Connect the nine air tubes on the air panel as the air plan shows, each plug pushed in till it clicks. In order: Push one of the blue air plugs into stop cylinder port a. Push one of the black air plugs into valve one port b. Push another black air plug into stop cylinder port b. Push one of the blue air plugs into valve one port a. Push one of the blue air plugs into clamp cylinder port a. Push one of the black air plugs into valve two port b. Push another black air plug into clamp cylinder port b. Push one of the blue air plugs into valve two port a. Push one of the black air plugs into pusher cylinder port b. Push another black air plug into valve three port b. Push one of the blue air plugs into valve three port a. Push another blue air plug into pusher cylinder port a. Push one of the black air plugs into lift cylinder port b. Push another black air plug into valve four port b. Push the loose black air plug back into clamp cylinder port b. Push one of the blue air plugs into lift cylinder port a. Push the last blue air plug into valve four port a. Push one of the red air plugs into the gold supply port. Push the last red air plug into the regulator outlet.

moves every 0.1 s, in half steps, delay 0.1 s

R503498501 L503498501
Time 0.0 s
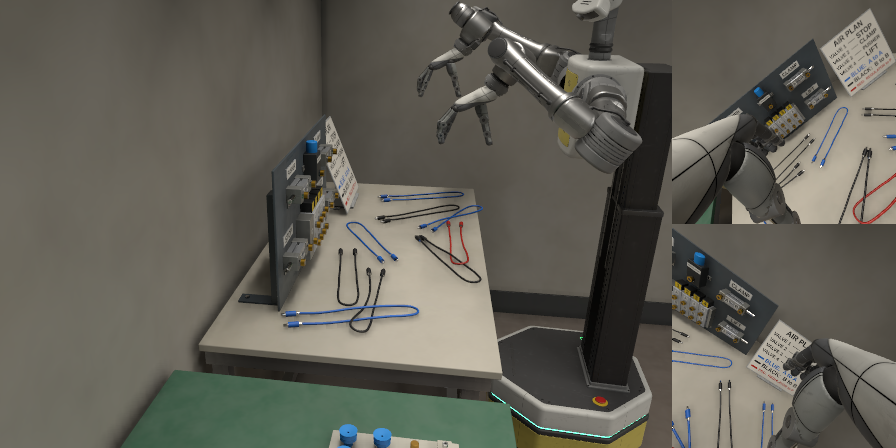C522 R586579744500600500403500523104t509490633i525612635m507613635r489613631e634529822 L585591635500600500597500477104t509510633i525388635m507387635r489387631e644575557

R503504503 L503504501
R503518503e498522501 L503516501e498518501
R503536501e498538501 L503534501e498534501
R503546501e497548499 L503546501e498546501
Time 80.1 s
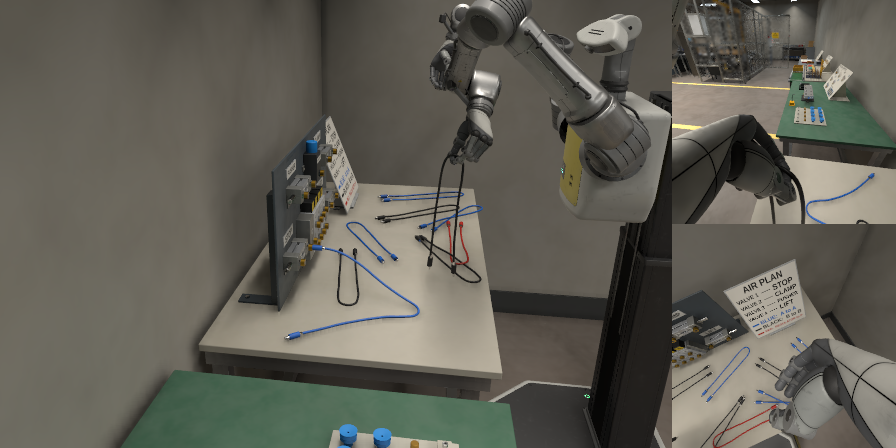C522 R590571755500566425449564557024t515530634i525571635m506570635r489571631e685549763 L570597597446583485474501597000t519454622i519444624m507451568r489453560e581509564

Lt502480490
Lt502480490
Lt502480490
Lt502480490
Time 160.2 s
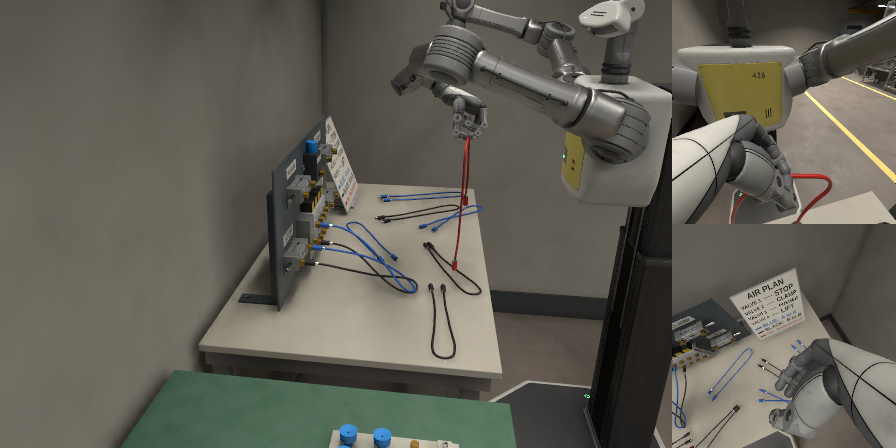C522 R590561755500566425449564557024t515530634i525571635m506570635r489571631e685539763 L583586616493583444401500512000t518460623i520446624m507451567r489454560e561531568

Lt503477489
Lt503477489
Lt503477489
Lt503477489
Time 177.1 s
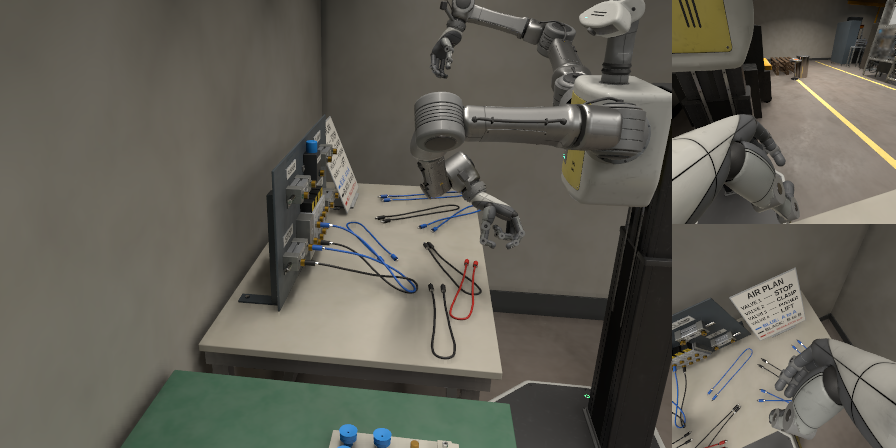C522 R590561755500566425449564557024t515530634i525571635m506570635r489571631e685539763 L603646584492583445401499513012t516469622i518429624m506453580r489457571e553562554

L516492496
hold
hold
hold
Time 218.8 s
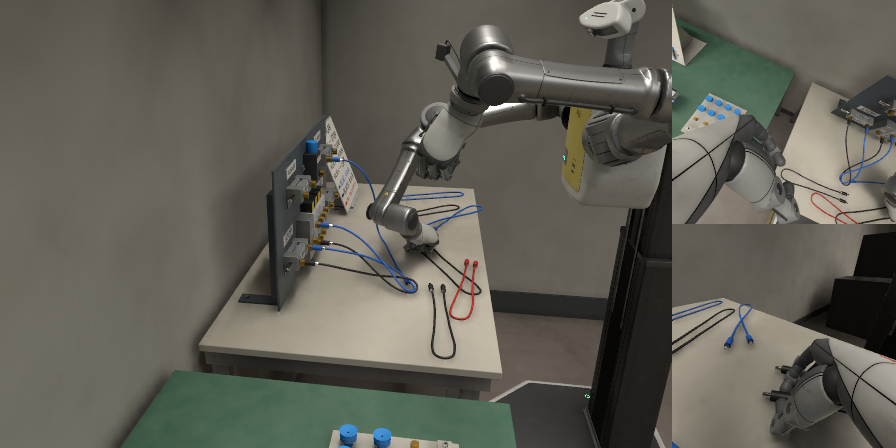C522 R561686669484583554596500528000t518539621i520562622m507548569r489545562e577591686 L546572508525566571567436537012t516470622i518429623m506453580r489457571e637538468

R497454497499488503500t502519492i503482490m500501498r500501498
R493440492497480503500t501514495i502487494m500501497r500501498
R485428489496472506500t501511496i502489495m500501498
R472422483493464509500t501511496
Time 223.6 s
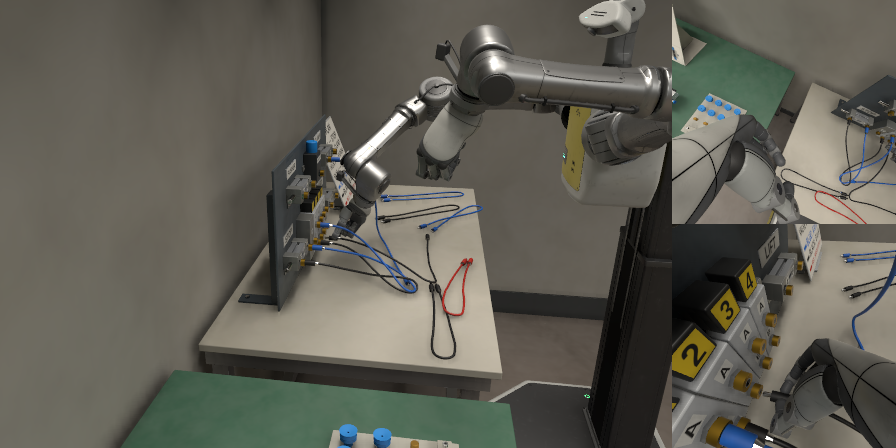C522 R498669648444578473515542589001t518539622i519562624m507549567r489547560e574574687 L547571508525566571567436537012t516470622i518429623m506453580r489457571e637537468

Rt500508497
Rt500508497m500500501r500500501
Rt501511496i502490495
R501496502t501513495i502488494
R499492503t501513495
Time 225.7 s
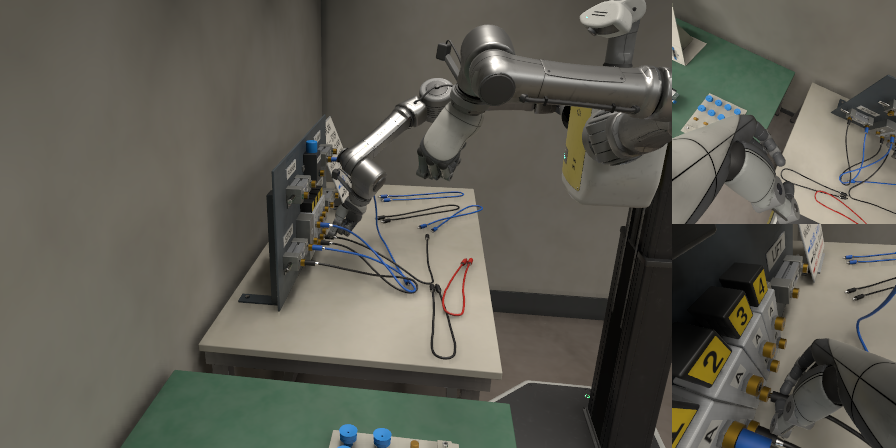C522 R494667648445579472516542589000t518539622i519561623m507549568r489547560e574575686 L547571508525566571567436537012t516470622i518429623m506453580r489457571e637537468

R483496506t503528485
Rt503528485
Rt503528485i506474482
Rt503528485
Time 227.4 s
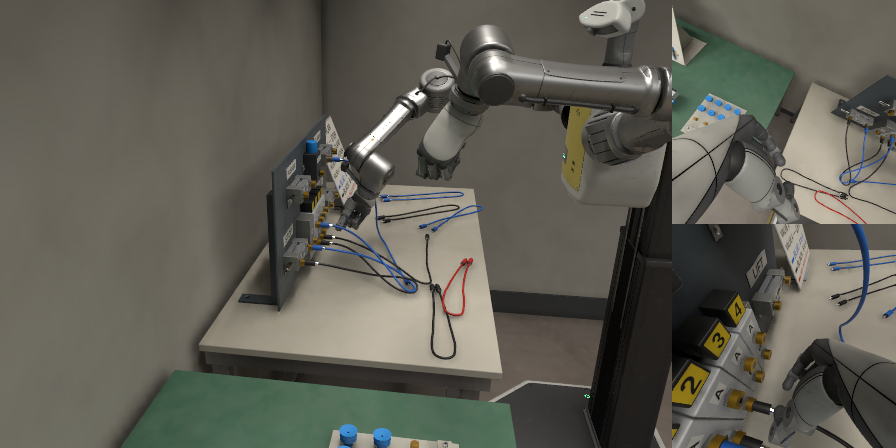C522 R504661652441579481526540588013t516531622i518571624m507548575r489545567e575565691 L547571508525566571567436537012t516470622i518429623m506453580r489457571e637537468

R587466526513546495500m500499505r500498504
R590472527515552494500
R591478529514554492500r500499502e498488484
R592486533513554491500
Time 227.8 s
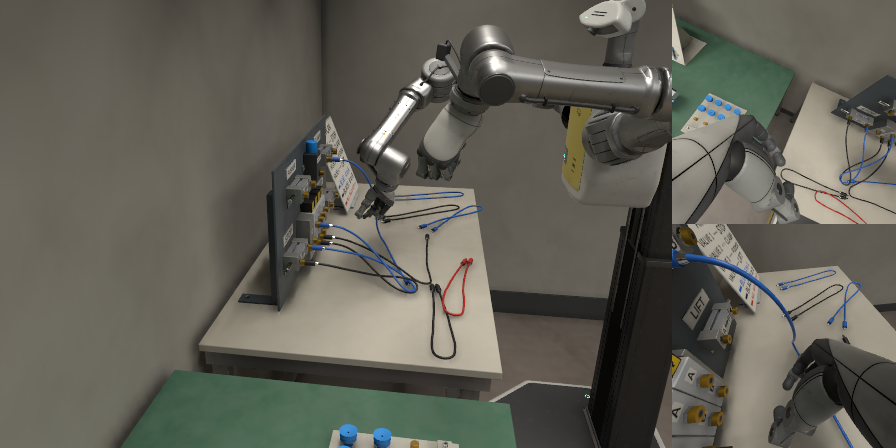C522 R522655659442581509556531577013t516530622i518571624m507547579r489543571e575560690 L547572508525566571567436537012t516470622i518429623m506453580r489457571e637538468

R593490535513556489500m500500501
R591496536512556487500
R591504536512556487500
R590512538510556487500
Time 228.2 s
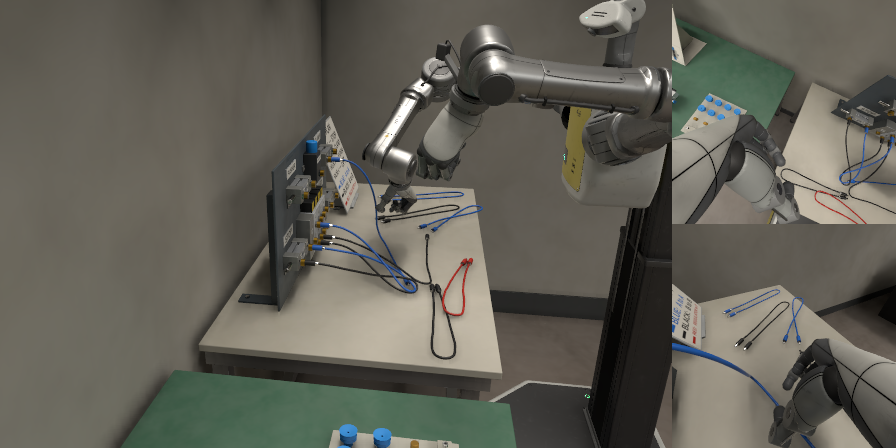C522 R542654667457583536583520552012t516530622i518571624m507547580r489543571e576561693 L547571508525566571567436537012t516470622i518429623m506453580r489457571e637538468

R588518539509556486500
R583526539507556484500
R578536536507556484500
R571548535505554485500
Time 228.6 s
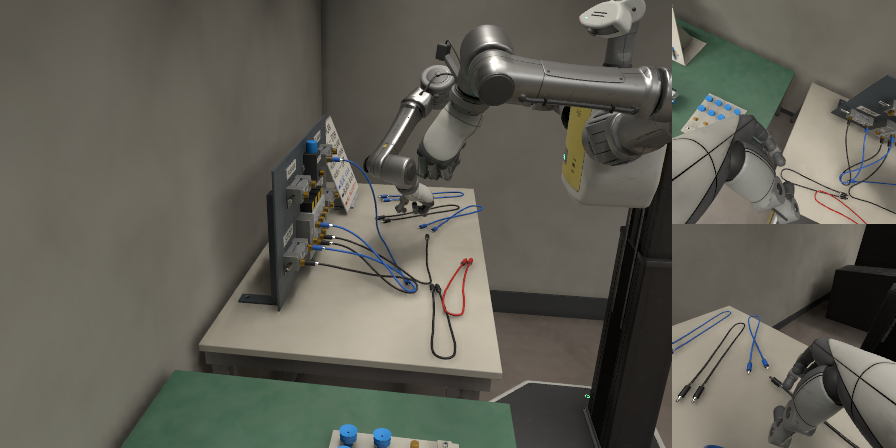C522 R560659675483583553598510516012t516530622i518571624m507547580r489543571e577570701 L547571508525566571567436537012t516470622i518429623m506453580r489457571e637538468

R561556530503548486500
R546554525502538489500
R532548517501528491500
R521536511500518496500
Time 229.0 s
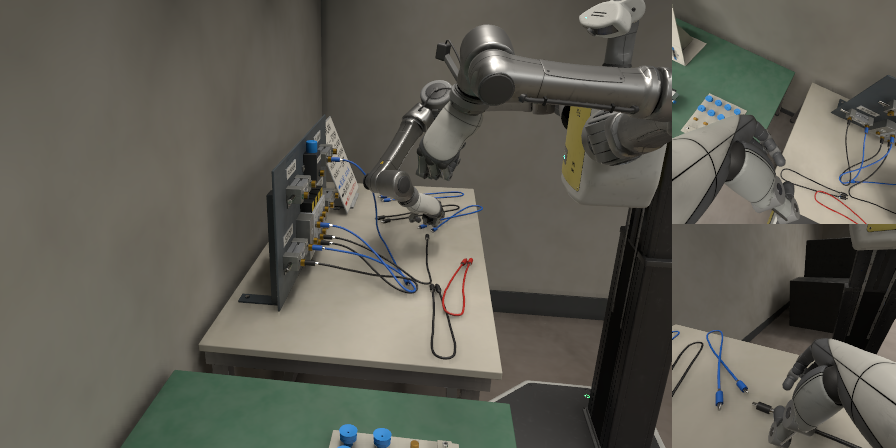C522 R570670680506583556599501488012t516530622i518571624m507547580r489543571e580581707 L546571508525566571567436537012t516470622i518429623m506453580r489457571e637538468

R513524506499508498500
hold
hold
hold
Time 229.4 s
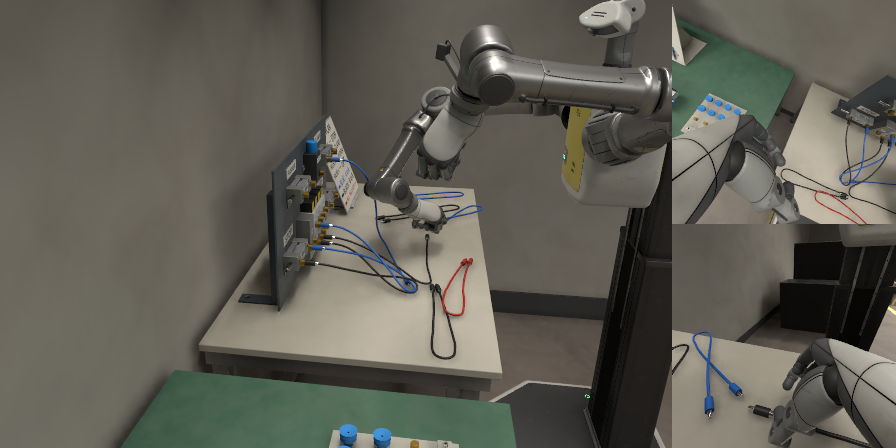C522 R572673680509583556599500484012t516530622i518571624m507547580r489543571e581584707 L547572508525566571567436537012t516470622i518429623m506453580r489457571e637538468

hold
R504510511
R506522521
R508534531500498500500
R509538535
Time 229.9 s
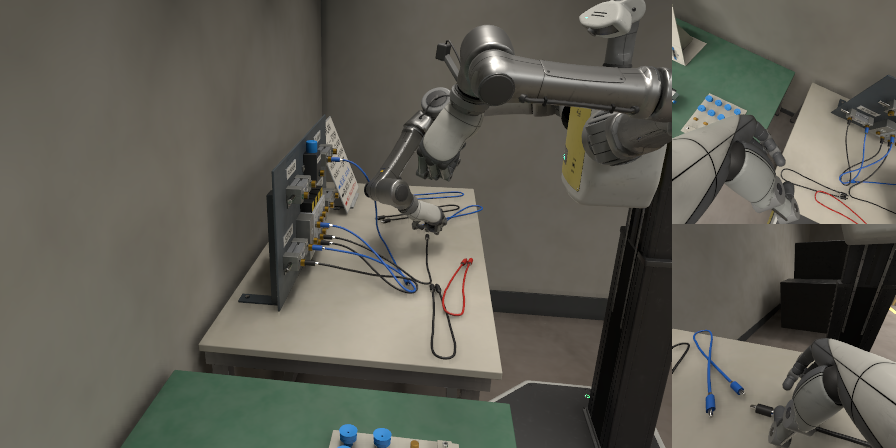C522 R572676683509583556599500485012t516530622i518571624m507547580r489543571e582586709 L546572508525566571567436537012t516470622i518429623m506453580r489457571e637538468

R507536529500498500500
R505530519
R505524509
R502520506
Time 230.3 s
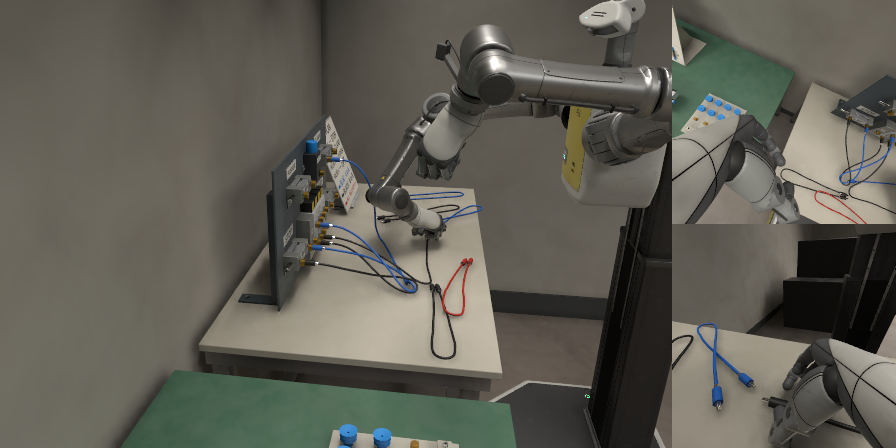C522 R573684688509583556599499486012t516530622i518571624m507547580r489543571e583591710 L546571508525566571567436537012t516470622i518429623m506453580r489457571e637538468

R501516504
R503512503
hold
hold
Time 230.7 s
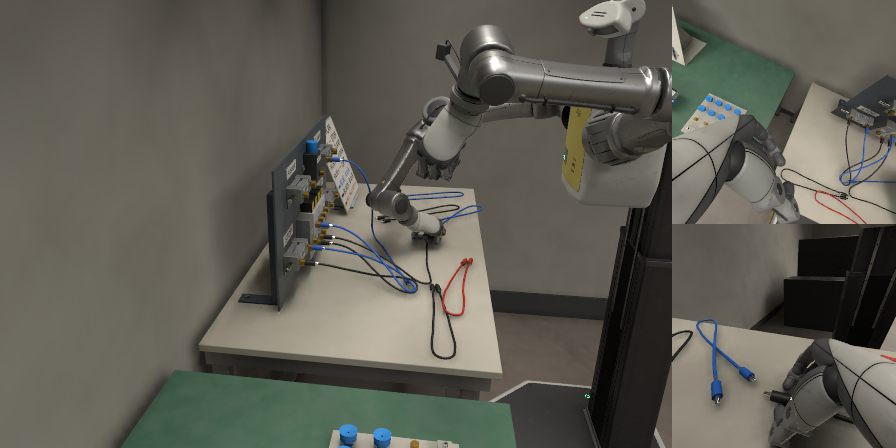C522 R573686689508582556599500486012t516531622i518571623m507547580r489543571e583592709 L547571508525566571567436537012t516470622i518429623m506453580r489457571e637538468

R503506503t500503500i500497500
Rt501504501i501496501
hold
Rt500503501i500496501
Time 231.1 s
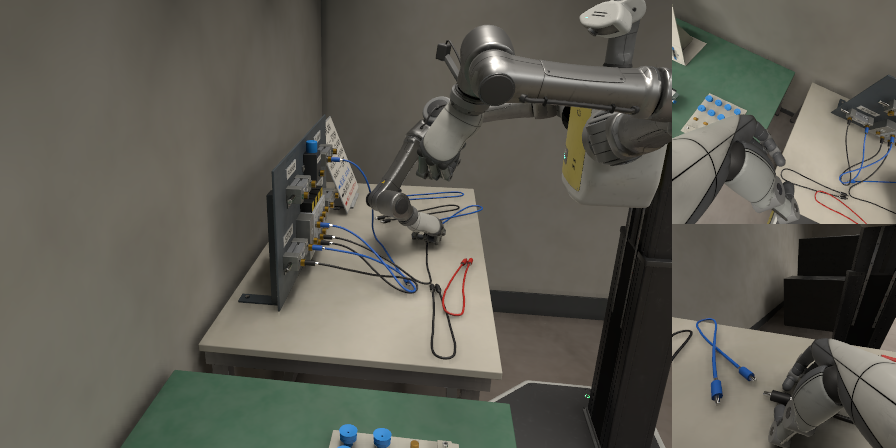C522 R573687689508583556599500486008t517533622i519568623m507547580r489543571e583592709 L547572508525566571567436537012t516470622i518429623m506453580r489457571e637538468

Rt501504500i500495500
Ri500495500
Rt500504500i500496500
Rt500501500i500499500
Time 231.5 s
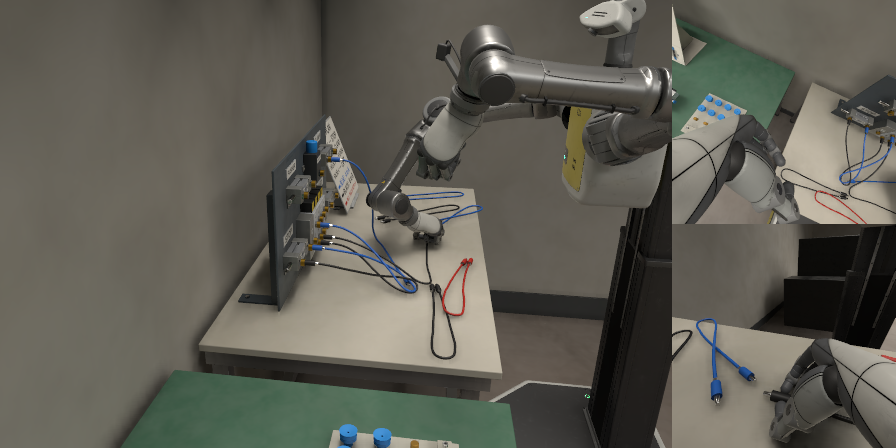C522 R573687689508583556599500486003t517536622i519563623m507547580r489543571e583592709 L547572508525566571567436537012t516470622i518429623m506453580r489457571e637538468

Rt500504499i501496498m500500498r500500498
Rt500508498i501493497m500500496r500500497
R503504501t500508498i501492496r500500497
Rt500508498m500500497r500500497
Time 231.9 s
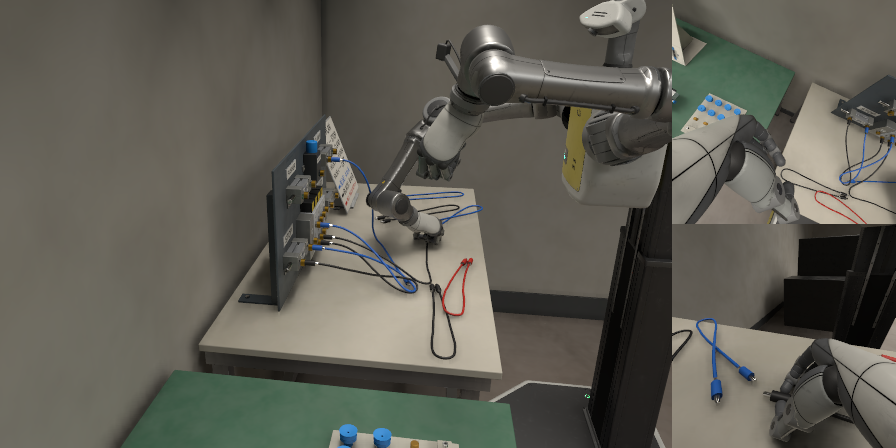C522 R573687689508583556599500486002t518537621i519562623m507547577r489543569e583592709 L546572508525566571567436537012t516470622i518429623m506453580r489457571e637538468

Rt500508498i501492497m500500497r500500497
Rt500508498m500500497r500500497
Rt500508498m500500497r500500497
Rt501515495i503486493m500500497r500501497
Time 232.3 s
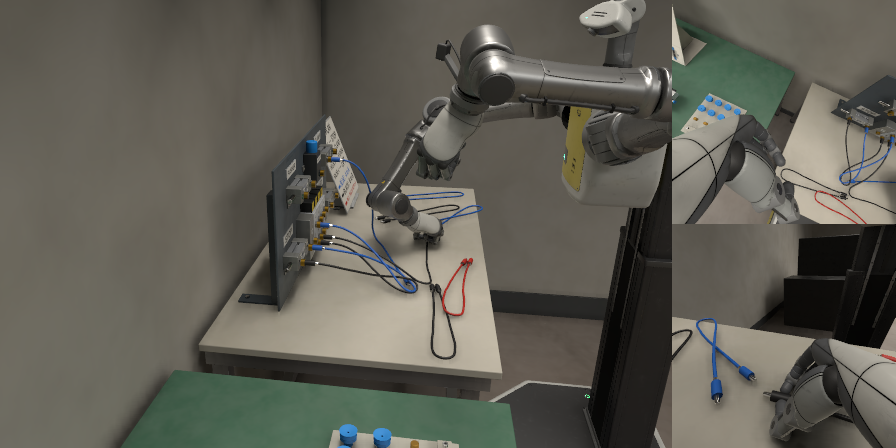C522 R573687689508583556599500486001t518537621i519562623m507547574r489543566e583592709 L547571508525566571567436537012t516470622i518429623m506453580r489457571e637538468

R503500501t502524490i505478486m500500497
R503494501t503527488i505476484m500500497r500501498
R503486503500498500500t503527488i505475483m500501497r500501498
R503472501498494501500t502522491i504479487r500501498
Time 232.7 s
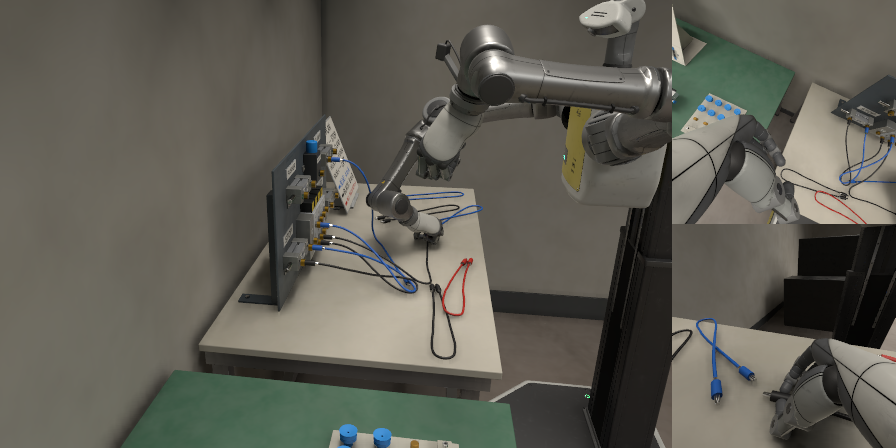C522 R573686689508583556599500486000t518538621i519561623m507547570r489544563e583591710 L546572508525566571567436537012t516470622i518429623m506453580r489457571e637538468

R503458501498490501500t501516494i503484491m500501497r500501497
R501442502499486503500t500511497i502489495r500501498
R501426502500478504500t501511496r500501499
R497410503500470506500t501513495i502487493r500501500e494418507
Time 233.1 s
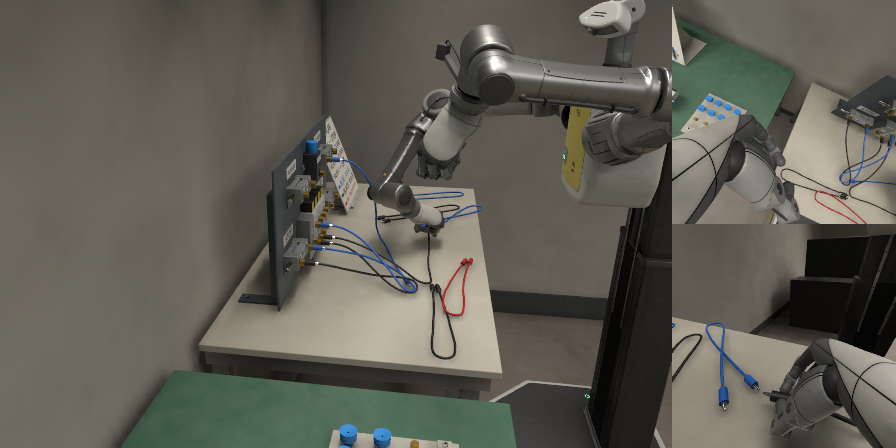C522 R573677689502583555600502495001t518538622i519562623m507548567r489546560e582581712 L547571508525566571567436537012t516470622i518429623m506453580r489457571e637538468

R493400505499466509500t501516494i503484491e496404506
R490396508497462510500t502519492i504481489m500500501
R485394510497460510500t502522491i504479487
R479394512497460510500t502524489i503477485
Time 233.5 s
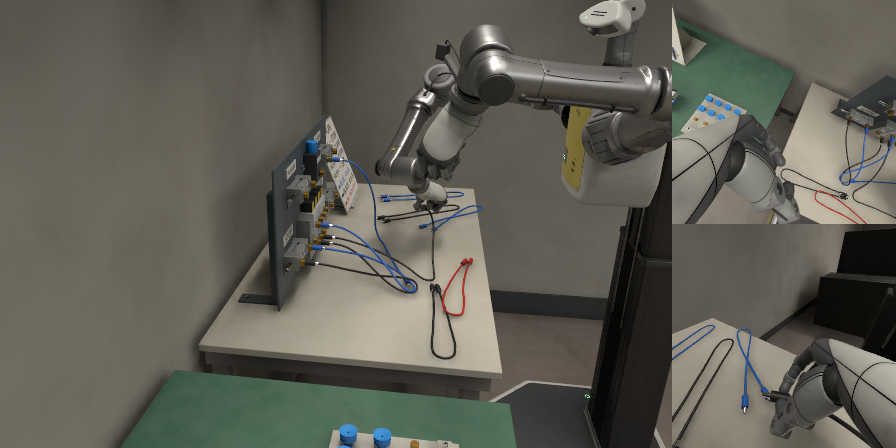C522 R570656690481584551597509521000t518538621i520561623m507548567r489547560e584560715 L546571508525566571567436537012t516470622i518429623m506453580r489457571e637537468

R473394513495460510500t503527487i506475483
R469398514495460508500t503527487i506475483
R462402517495460508500t503526487
R456406519493460509500t503526487
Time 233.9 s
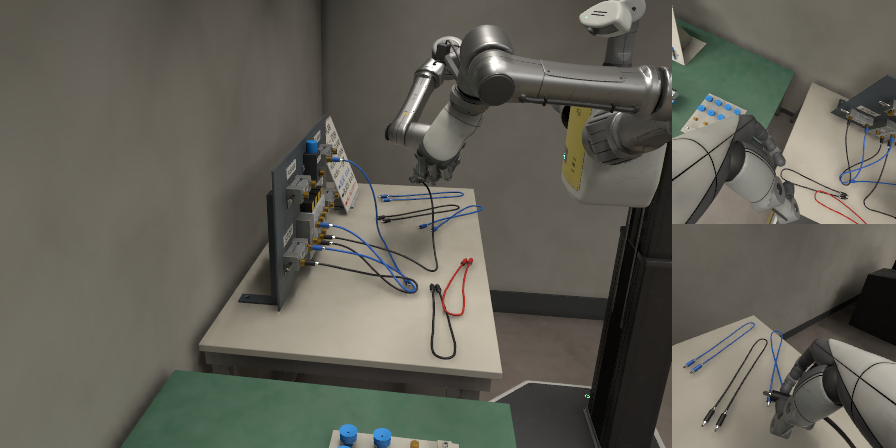C522 R563634692461583539586517548000t518539621i519561623m507548568r489547560e590542720 L546571508525566571567436537012t516470622i518429623m506453580r489457571e637537468

R448410520493458509500t502524489i505477485
R440416523492458507500t502522491i505479487
R433424526492460507500t501517493i503483490m500500499e546454530
R423432530490460508500t502520492i504481488e544466530
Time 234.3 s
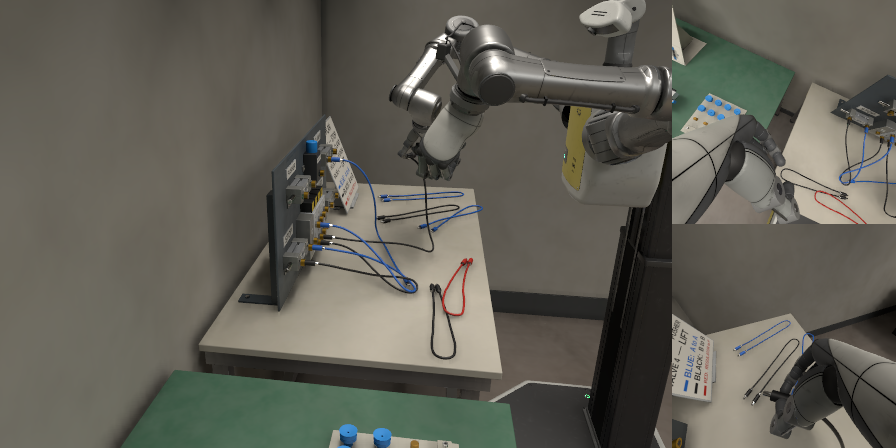C522 R550616695448583520567525570000t518539621i519561623m507548568r489547560e601530728 L547571508525566571567436537012t516470622i518429623m506453580r489457571e637537468

R417444530490458506500t502523490i504478486e538482531
R412460532490458506500t503525488i503476484e529500530
R408480533490458506500t503527487i504475483m500500501e516514526
R410502533489460504500t503528487i505474483
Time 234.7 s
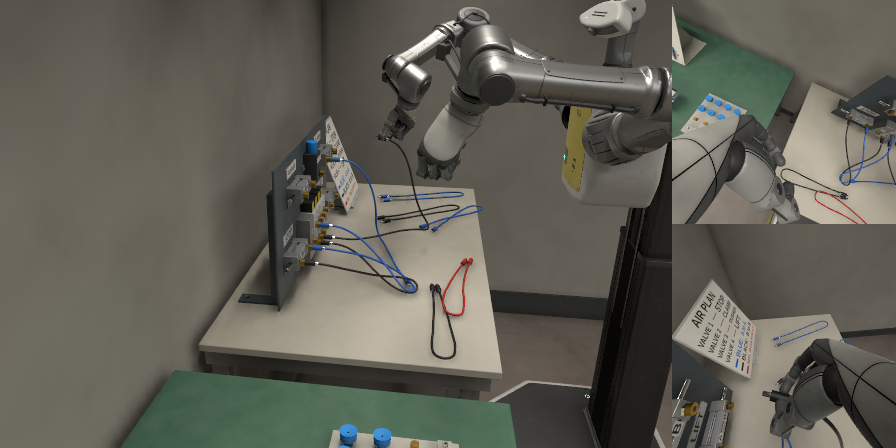C522 R531606700442581497542533584000t518538622i520561623m507548567r489547560e607528734 L547572508525566571567436537012t516470622i518429623m506453580r489457571e637538468

R417520530489464504500t503528487
R430534525489470504500t503528486
R448544520491478505500t503528486
R466544513495486504500t503528486
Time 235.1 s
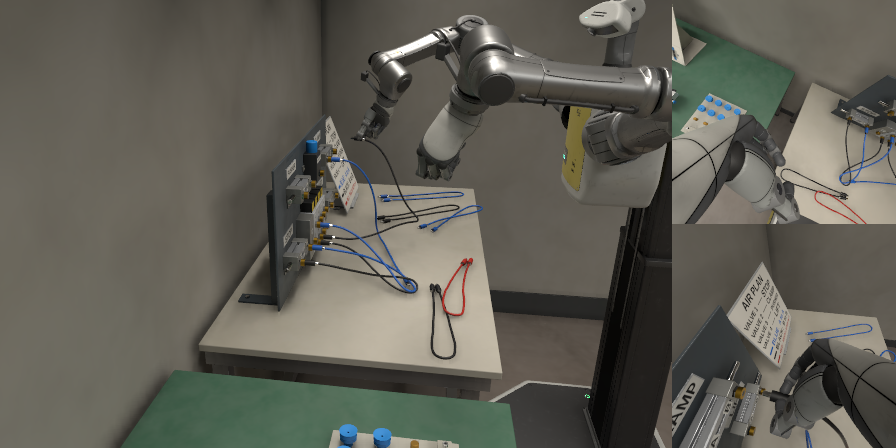C522 R515610705444580478521540589000t518539622i519561623m507548568r489547560e606536737 L546572508525566571567436537012t516470622i518429623m506453580r489457571e637538468

R481540507496492501500t503528486
R491528504t503528486
R497520503t503526488i505476485
R499510503499500503500t502521491i504481489m500501499r500501499
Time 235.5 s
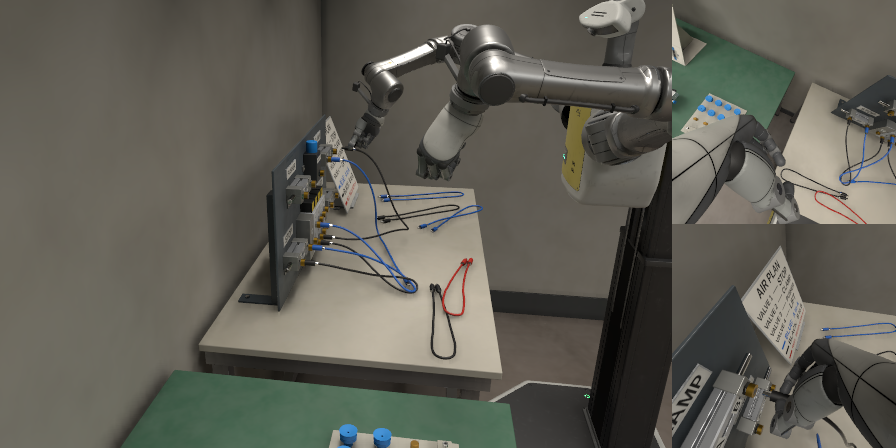C522 R510618706445579473516542590000t518539622i519561623m507548568r489547560e604540737 L546572508525566571567436537012t516470622i518429623m506453580r489457571e637538468

Rt502515494i503486493m500501498
Rt501513495i502488494
Rt501513495m499500500
Rt501513495r500499501
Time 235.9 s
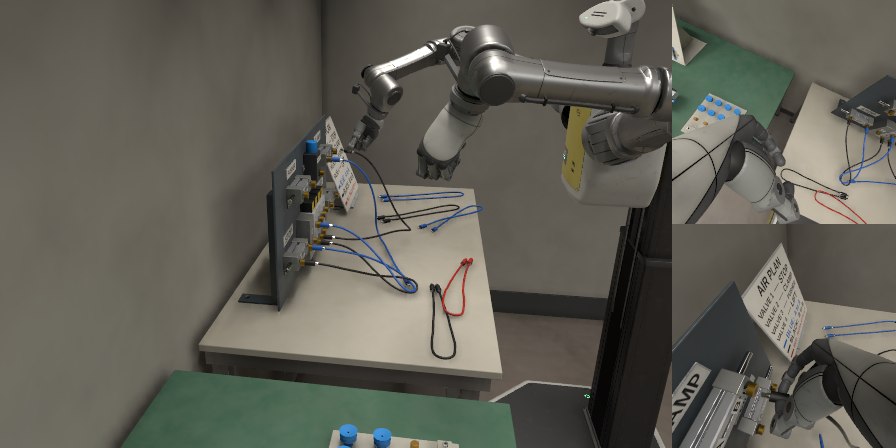C522 R510619706444578473515542589001t518538622i521561624m507549566r489547559e604541738 L547571508525566571567436537012t516470622i518429623m506453580r489457571e637538468

hold
hold
hold
hold
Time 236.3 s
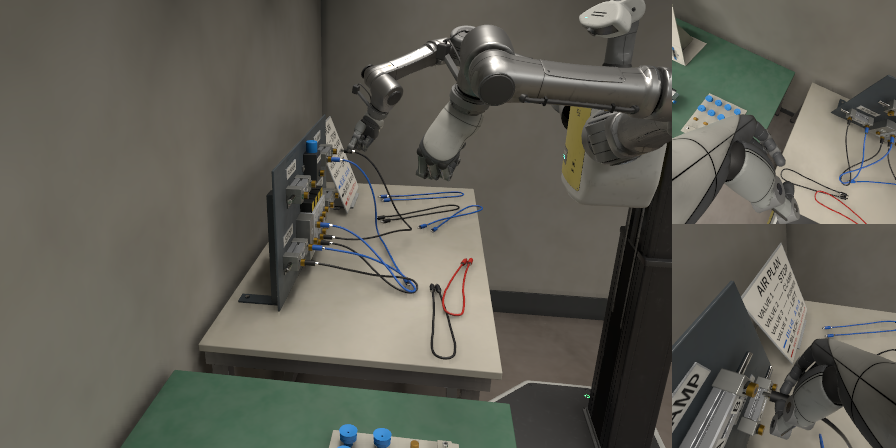C522 R510619706444578473515542589001t518538622i519561623m506549567r489547560e604541737 L546572508525566571567436537012t516470622i518429623m506453580r489457571e637538468

hold
hold
hold
hold
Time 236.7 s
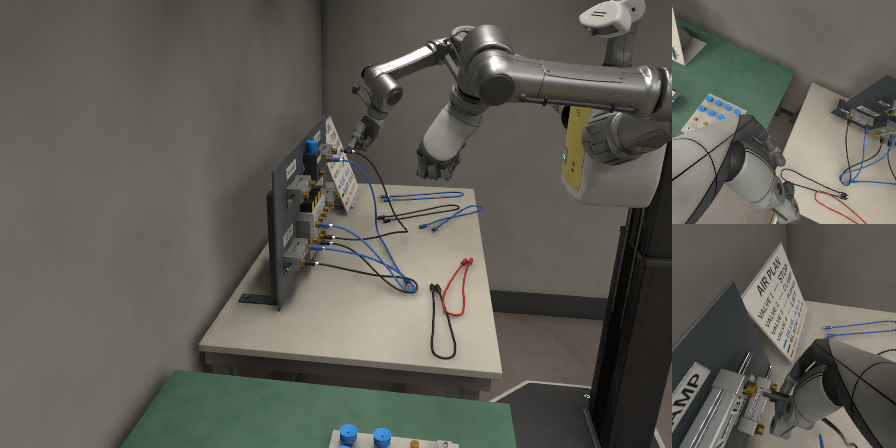C522 R510619706444578473515542589001t518538622i519561623m506549567r489546560e604541737 L546572508525566571567436537012t516470622i518429623m506453580r489457571e637538468

R499502503
R495504504
R491504504
R491504504
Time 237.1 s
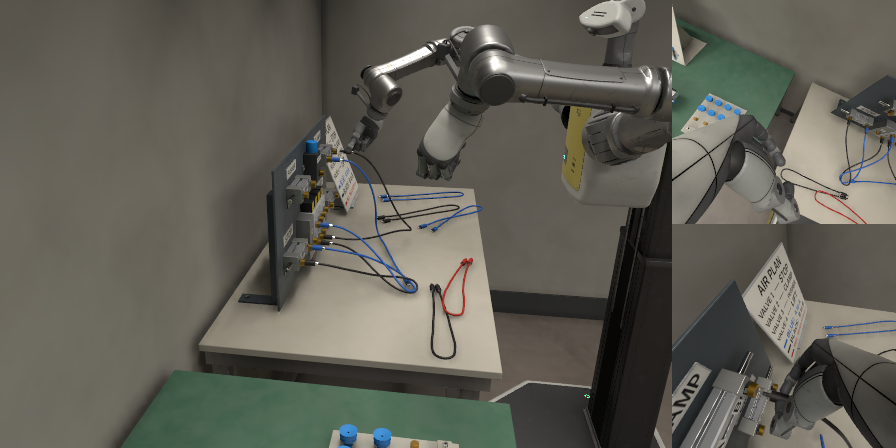C522 R509620706444578473515542589001t518538622i519561623m506549567r489546560e603542737 L547572508525566571567436537012t516470622i518429623m506453580r489457571e637538468

R491502504t501514494m501499501
R493498503
R494496502
R497496503t501514495
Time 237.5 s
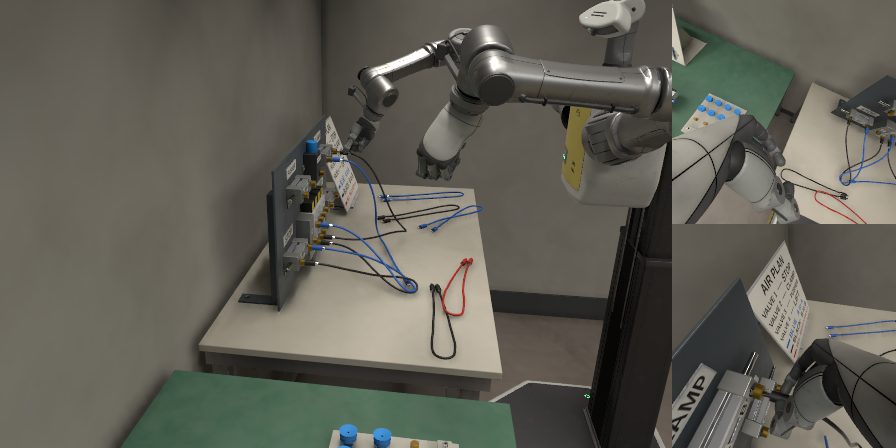C522 R507620706444578473515542589000t518538622i519561623m507548568r489546560e602543736 L546572508525566571567436537012t516470622i518429623m506453580r489457571e637538468

Rt501513495
Rt502516493i503485492
Rt502519492i504483490
Rt502522490i504480488
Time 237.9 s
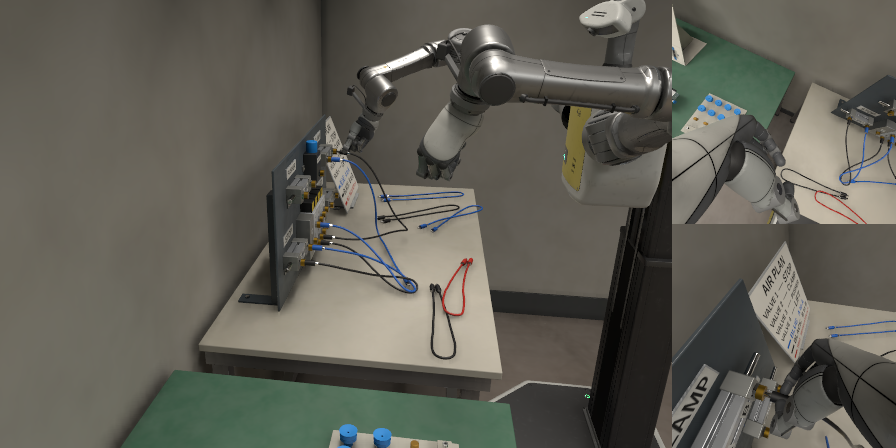C522 R506620706444578473515542589000t518538622i519561623m507548568r489546560e602543736 L547571508525566571567436537012t516470622i518429623m506453580r489457571e637538468

Rt503526487i505477485
R499496503t504528486i506475483
R499494503t503528486
R495492504t503528485
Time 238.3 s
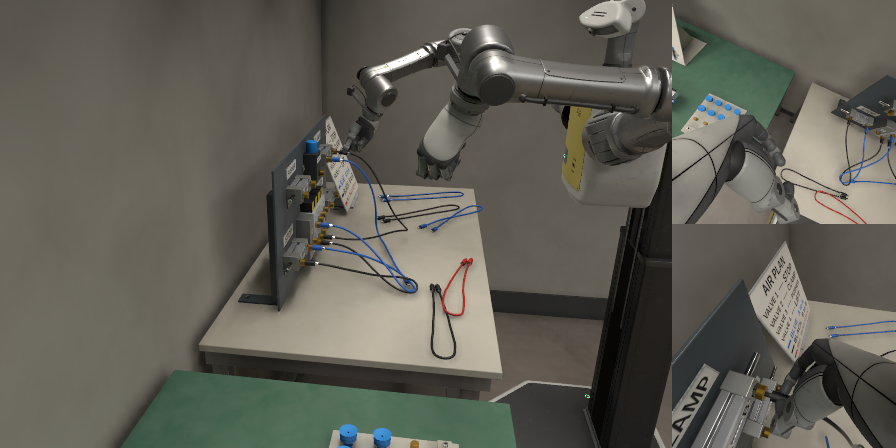C522 R506620706444578473515542589000t518539622i519560623m507548568r489546560e602543736 L547571508525566571567436537012t516470622i518429623m506453580r489457571e637538468

R491492504t504528485
R487494505t504528485
R485494506t504528485
R485494506t503528485
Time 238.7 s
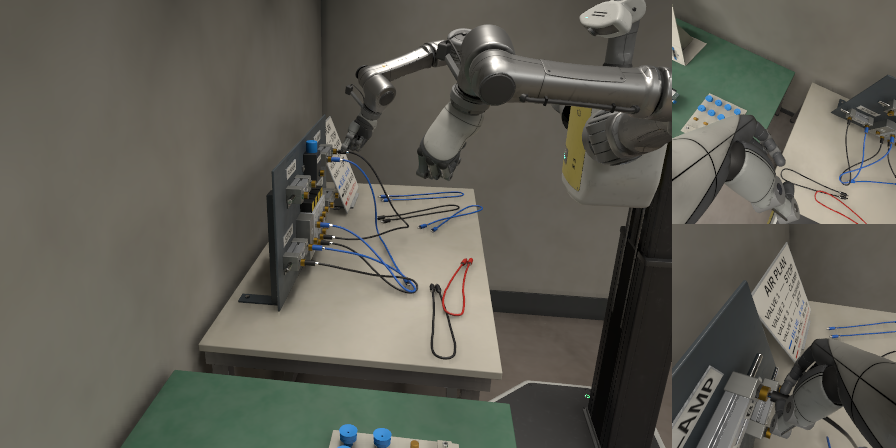C522 R505619707445579473515542589000t518539622i519561623m507548568r489546560e601543735 L547571508525566571567436537012t516470622i518429623m506453580r489457571e637538468

R485496506t503528485
R489496504t503528485
Rt503528486i506474482
Rt503528486
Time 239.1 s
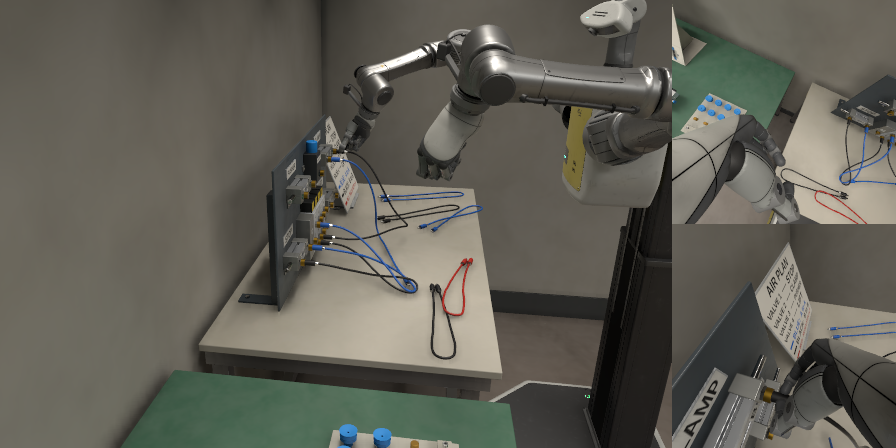C522 R504619707445579473516542589000t518539622i519561623m507548568r489546560e600544734 L547571508525566571567436537012t516470622i518429623m506453580r489457571e637538468

Rt503528486
Rt502521490i504480487
R497496503t501508498i502493497
R503498501t500499500i500500501
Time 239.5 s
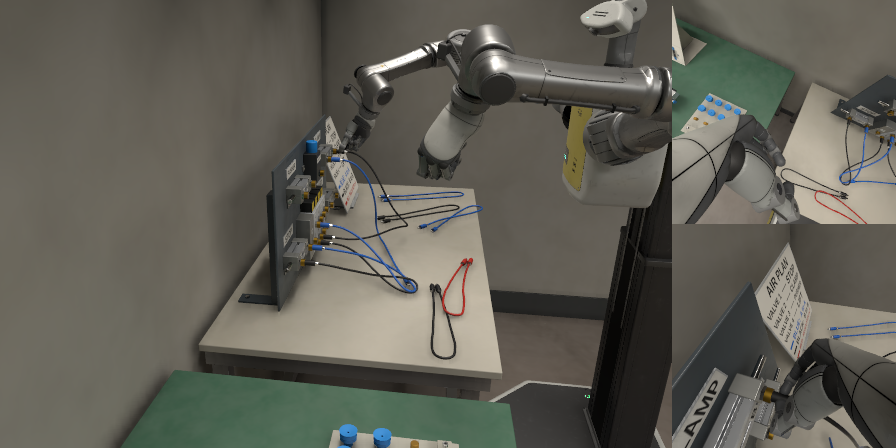C522 R504619707444578473516542589000t518538622i520561623m507548568r489546560e600544735 L547571508525566571567436537012t516470622i518429623m506453580r489457571e637538468

Ri500501500
R503498501t500499500i499501500
R508496499t500499499
R515490499t499497500i499503500
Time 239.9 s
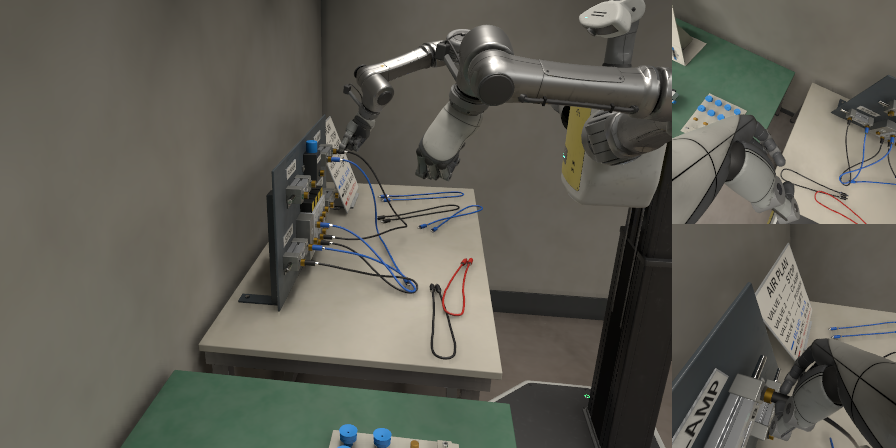C522 R504619707444578473515542589003t517537622i519563624m507548568r489546560e601543735 L546572508525566571567436537012t516470622i518429623m506453580r489457571e637538468

R525484497500498500500t499493500i499508499m500499504r500499503
R536478493500494500500t499495500i499509499m500498507r500499505e516478509
R549478481502486499500i499506500m500498508r500499507
R559482469506478500500i500501500m499500507r500499506
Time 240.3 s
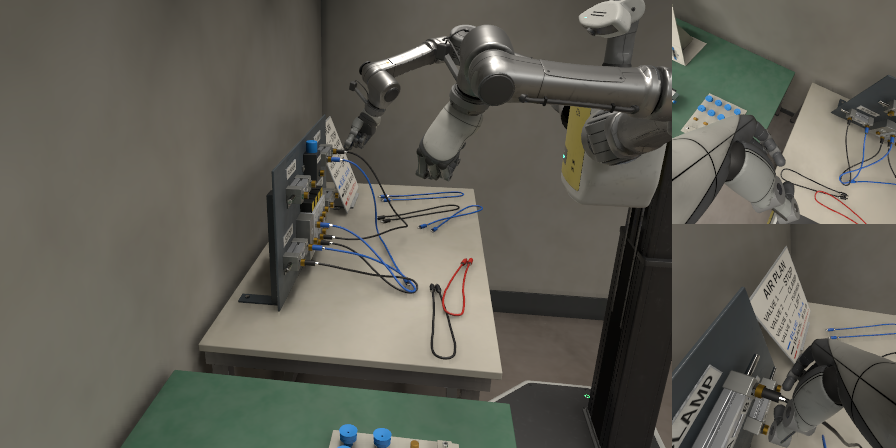C522 R510615704445578471511542590012t516531622i518572623m507546574r489545565e605538738 L547571508525566571567436537012t516470622i518429623m506453580r489457571e637537468

R563492452509468501500m499501505r500499505
R562502438509458501500i500499500m499501504r500498504
R557516425510452503500r500499503
R552526418510450503500
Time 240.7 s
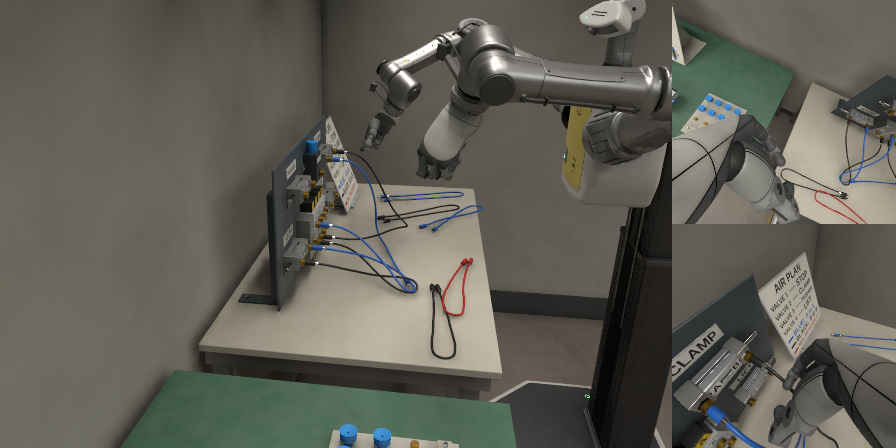C522 R523616692453580462485535592012t516531622i518571623m506547579r489543570e610535740 L547571508525566571567436537012t516470622i518429623m506453580r489457571e637537468

R547536411510448503500
R541540411510448505500e476510482
R537546413509448507500e468514474
R535548414509448507500
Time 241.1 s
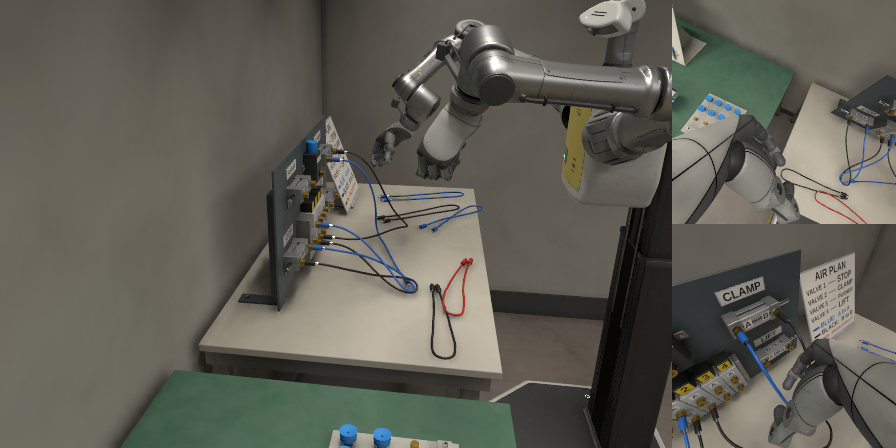C522 R533626670468582453446525580012t516531622i518571624m506547580r489544571e605537737 L546572508525566571567436537012t516470622i518429623m506453580r489457571e637538468

R532552415507448508500
R529556414506450510500
R528560416504450511500
R526560417504450511500e459542466
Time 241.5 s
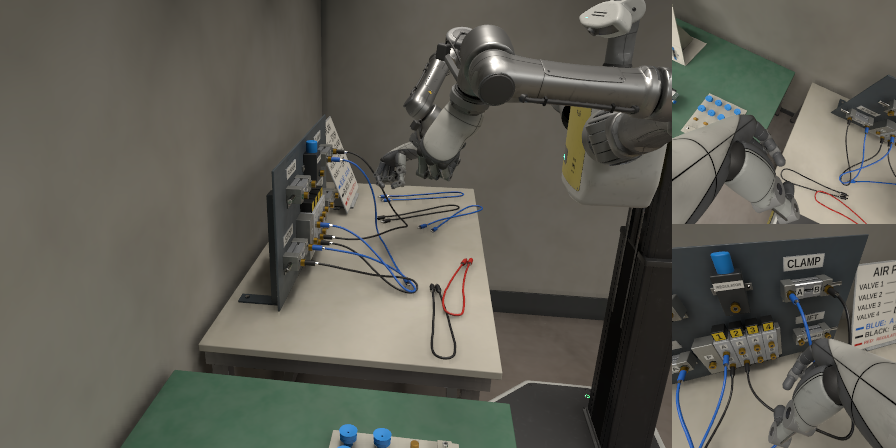C522 R538636654480583448422518560012t516531622i518571624m506547580r489544571e597544731 L546572508525566571567436537012t516470622i518429623m506453580r489457571e637538468

R523564420504448511500
R521568421502448512500
R518572424501450513500
R518574429501450513500
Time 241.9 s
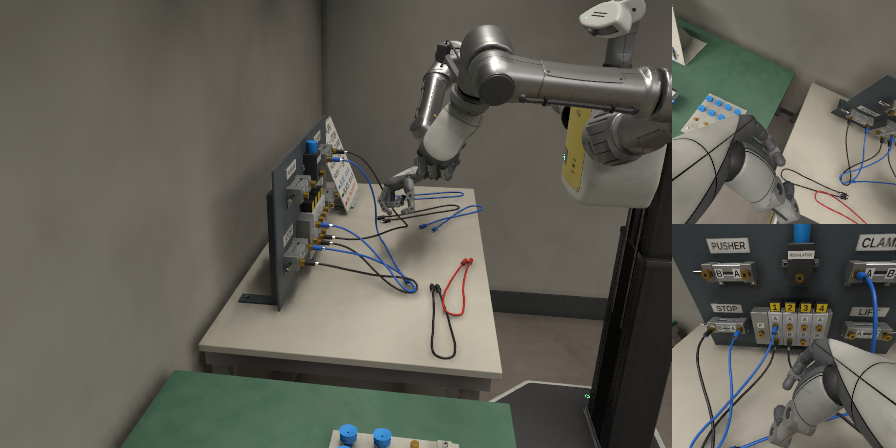C522 R543653634495583445403509522012t516531622i518571624m506547580r489544571e589555724 L546572508525566571567436537012t516470622i518429623m506453580r489457571e637538468

R515578439499454513500
R512578448498458511500e483588485
R508572460497466510500e496594495
R506560472498474507500e503584503
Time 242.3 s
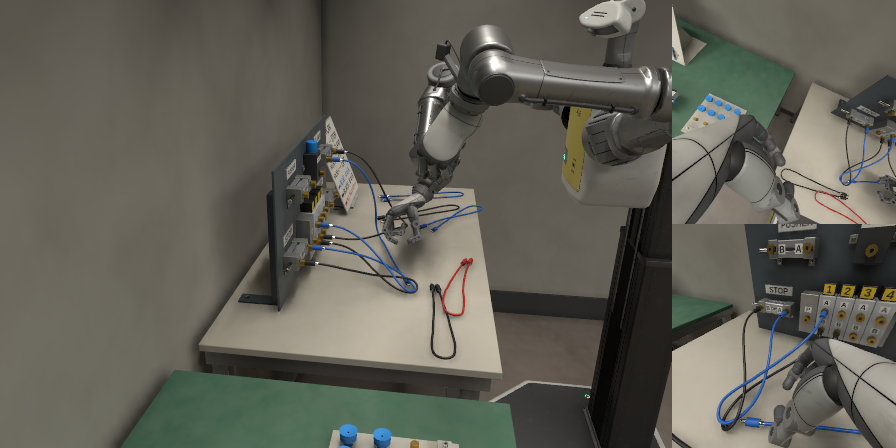C522 R546667624504583445400502495012t516531622i518571624m506547580r489544571e586572720 L546572508525566571567436537012t516470622i518429623m506453580r489457571e637538468

R503542486498484505500e508568503
R502526493e505542502
R500512500498498501500e503520501
Re500508500
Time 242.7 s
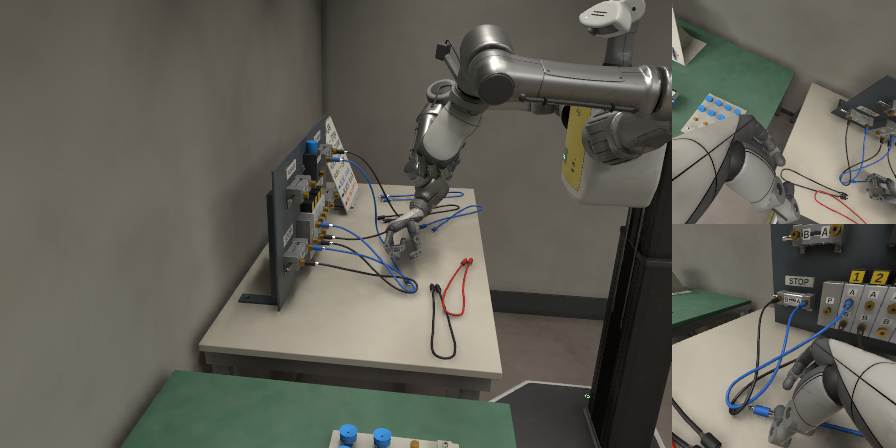C522 R546673622507583445401500487012t516531622i518571624m506547580r489544571e587581721 L547572508525566571567436537012t516470622i518429623m506453580r489457571e637538468

Le492498501
hold
hold
R503510492e500522496
